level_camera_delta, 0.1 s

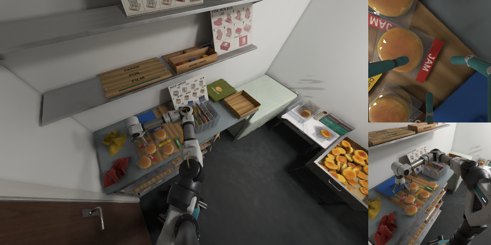R -346 986 454, 0 100 0, -65 0 76, 89, tips 0 -51 200, 44 26 200, -44 25 200. Base. Head -68 56. Camera 1054, 0 83 55, 100 0 0

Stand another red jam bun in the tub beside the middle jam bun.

R497500493500491500501t500500500i500500500m500500500 B500500500 E501500
